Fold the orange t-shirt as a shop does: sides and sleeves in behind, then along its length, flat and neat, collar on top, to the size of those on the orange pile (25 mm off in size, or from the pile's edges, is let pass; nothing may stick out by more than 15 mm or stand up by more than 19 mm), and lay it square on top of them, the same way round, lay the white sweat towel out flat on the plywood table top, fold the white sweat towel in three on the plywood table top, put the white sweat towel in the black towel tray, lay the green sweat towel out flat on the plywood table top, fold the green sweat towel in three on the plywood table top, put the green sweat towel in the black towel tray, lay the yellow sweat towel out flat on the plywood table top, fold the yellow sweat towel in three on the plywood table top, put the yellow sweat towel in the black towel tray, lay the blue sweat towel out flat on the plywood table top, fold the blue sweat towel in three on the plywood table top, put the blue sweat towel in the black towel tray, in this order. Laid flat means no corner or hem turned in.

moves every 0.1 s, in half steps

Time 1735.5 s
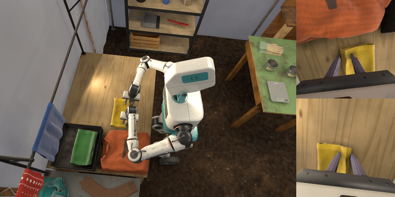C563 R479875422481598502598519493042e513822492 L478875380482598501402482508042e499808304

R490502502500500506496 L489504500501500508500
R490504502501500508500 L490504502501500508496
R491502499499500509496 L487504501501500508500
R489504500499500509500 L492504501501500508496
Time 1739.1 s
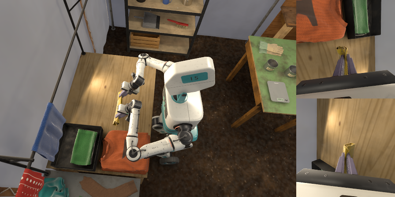C563 R465840423448586498586552495009e508814492 L462840380449586502414449505012e496792304

R482448499498498505500 L482450499500500506500
R481450497498498505500e485474495 L481450497500502506500
R483450496496498506500e487472494 L483450494
R484452493496500506500e486478493 L484452493501500504500
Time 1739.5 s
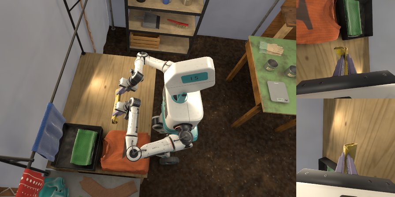C563 R461829422446584495584554495009e505809491 L458829379446584503416446505012e496787303

R484454493498500505500e484480493 L483454494500500504500
R486456493498498505500 L484456492500500504500
R486458493498498505500 L485458491500500504500
R486460493496498506500e491474495 L486462493500502504500
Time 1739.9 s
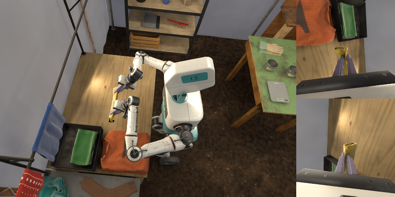C563 R458820420443582493582557495009e501805489 L455820378443582503418443506012e496782302

R488464492e493464503 L486464493
R491468493497500503500e494466500 L489466494501500504500
R491470493498500505500 L491470493501500504500
R491472495 L491472493500500504500
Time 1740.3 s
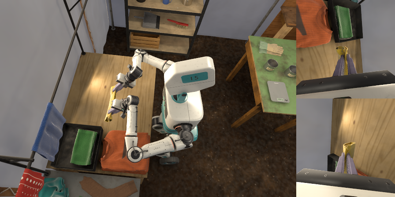C563 R456813419441580491581559494009e500798489 L452813376442581504419441506012e497779301

R494482496499498503500 L494484496
L497494499
hold
hold
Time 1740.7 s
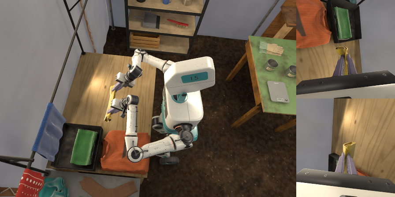C563 R455811418441580490581559494009e499797488 L452811376441581504420441506012e497777301

hold
hold
hold
hold
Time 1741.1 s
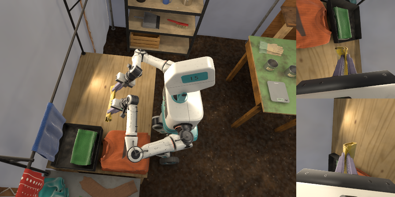C563 R455812418441580490581559494009e499797488 L452811376441581504420441506012e497777301

hold
hold
hold
hold
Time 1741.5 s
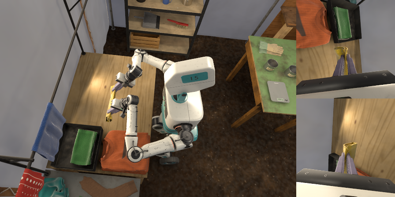C563 R455812418441580490581559494009e499797488 L452812376441581504420441506012e497777301

hold
hold
R497498488 L499498487
R496496474e486480486 L498496473
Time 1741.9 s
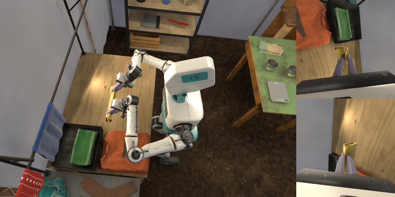C563 R455811417441580490581559494009e499797487 L452811374441581504420441506012e497778300

R495496465499500503500e484478483 L495498465
R495496465 L495496465
R495496465 L495494465
R495496465498498501500 L494498464
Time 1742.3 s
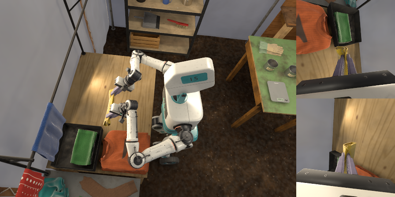C563 R454811409440580490580559494009e495794482 L450811367441581504420441506012e500779294

R491496463 L491498463501500502500
R489498461496498501500 L489498461
R489498461 L488498460
R488498460 L488498460
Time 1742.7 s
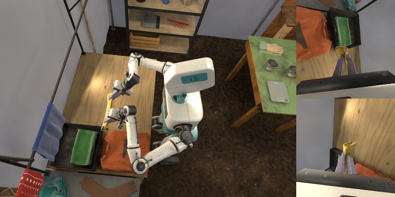C563 R451810401440579488580559494009e492793476 L448810358440580504420440506012e504780287

R487496458499500503500 L487498458
R485496458 L485498458501500502500
R484498459497498503500 L485498457
R483498457 L483498457
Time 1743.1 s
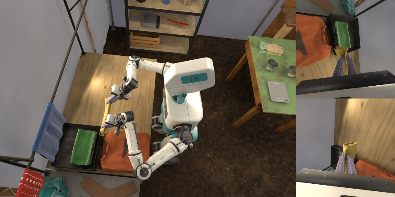C563 R448810391440579486580560494009e489792468 L445810349440580505420440506012e508782280

R482500455499498503500 L480500456
R478498457499498503500 L480500456
R478498457497498503500 L478500457501500502500
R478498457 L476498456
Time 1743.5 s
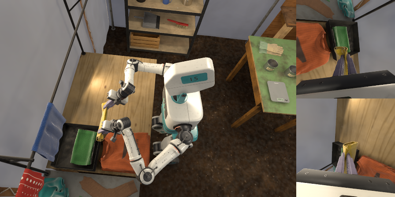C563 R444810382439578485579561494009e487791460 L440810339440580505421439506012e513783274

R476498458497498503500 L476498456
R474498457 L476500456499500503500
R473500459497498503500 L474500457
R472500457 L474500457
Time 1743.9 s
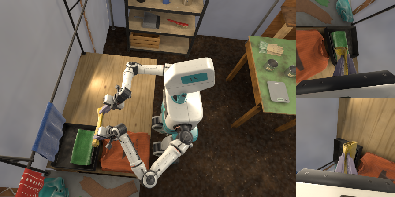C563 R438810372438577483579562494009e487790452 L435810330439579505421439506012e517785271

R472502457497498503500 L472502457501500502500
R469502456495498504500 L467504455501498504500
R464506454495498504500 L462508455500498504500e516502487
R460510454498496505500e501504461 L460512454500500504500
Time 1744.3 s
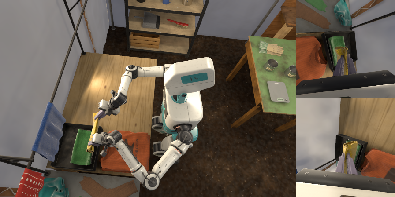C563 R431811362437576480578563494009e486790444 L427811320437578505422437506012e519786268

R456514455498496505500 L458514454500500504500
R453516459495498504500 L453516459
R450514466496498506500 L449512465500500504500
R450514473496496506500 L449514471500500504500
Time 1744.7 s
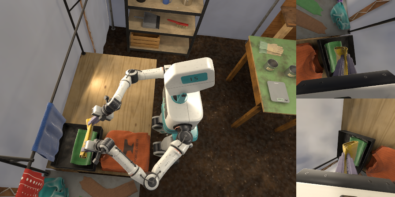C563 R420814354436573478576565494009e487790436 L417814312436577505424436506012e519788268

R448510482496496506500 L451512479500498506500
R446508489496498506500 L447508487500498506500
R442504495497498508500e501494487 L443504493500500506500
R439502499497496508500e500488489 L440502496500500506500
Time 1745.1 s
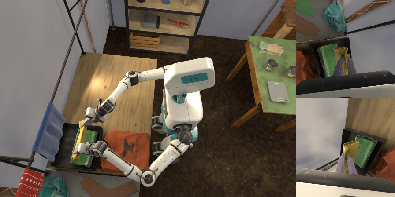C563 R409816351434571475574567494009e488790432 L405816309433574506426433505012e515789272

R437502499497496508500 L439502499499500509500
R436502502495496509500 L437502499499500509500
R441506502495498509500 L442506500500498506500
R444512505497498508500 L444510501500498506500
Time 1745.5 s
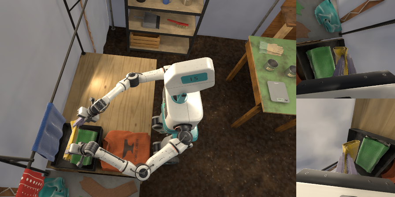C563 R396817351431567471571571494009e489789428 L392817309430571506429430505012e508789280

R447522506499498507500 L447522502499498509500
R449532508499498507500 L450534505
R457542506499500507500 L458544504500500506500
R468548506500500506500 L471546503500500506500
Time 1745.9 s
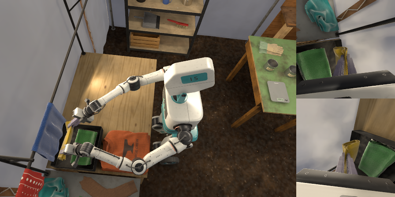C563 R386825352429564470568573494009e491790422 L382825310427568506432427505012e503792287

R486548503501500502500 L489546500500500500500
R505546502500502496500 L508544499500500494500e500508500
R520548501501502491500 L523546497499500492500e507506486
R530546499502502488500 L531546496498500490500e509514485
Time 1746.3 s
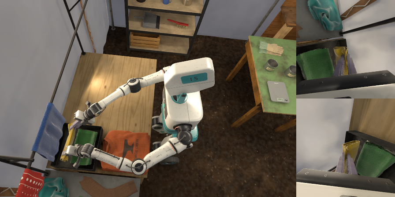C563 R388835352431567471571570495009e492794420 L385835310430571506429430506012e504795287

R534546499502502488500 L535546497499500487500e509512485
R534544499501504487500 L535544497498498486500
R532542500500502485500 L533542497498500486500
R533536497500502485500 L533538497498500486500
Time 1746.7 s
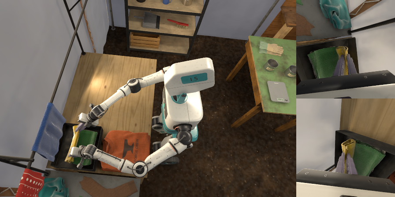C563 R395844352438574473577563494008e491798422 L392844310437578505423437506012e506798285

R533536497501502487500 L535536497498500486500
R533534497501500487500 L535534497498500486500
R534534499501500487500 L532534500501500487500
R532530500500502485500 L532532500499500487500
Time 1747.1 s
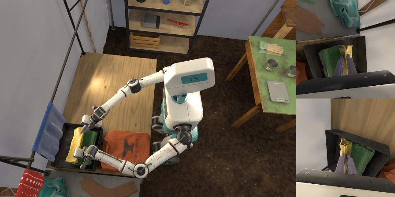C563 R402852351445579474583555494008e492801423 L399852309445584505417445506012e507799283

R532532498500502485500 L530530499499500487500
R529530497501500487500 L529530497499500487500
R527528498501500487500 L527528498499500487500
R527526498501500487500 L525526498499500487500
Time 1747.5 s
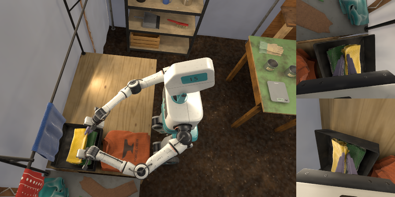C563 R408858351453585475588547493008e492803422 L405858309453588504412453507012e508801282

R527526498501500487500 L525526498499500487500
R525526498501500487500 L525526498499500487500
R523524499499502487500 L523524499499500487500
R522520500500502489500 L519520499498500490500
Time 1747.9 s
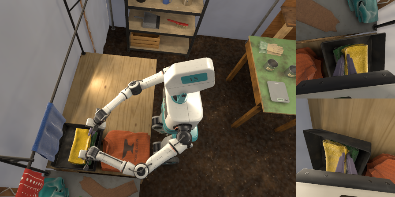C563 R413863351460588475592539492008e493804421 L410864308461592503408461507011e508802283

R513510499 L513512499500500494506
hold
hold
R501500502
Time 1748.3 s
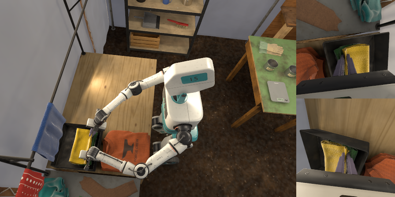C563 R414864351461589476592538493008e493805421 L412865308463593503407463507011e508802283

R501500502499500498500
hold
hold
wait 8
R508500499501498497500 L507498497497500499500
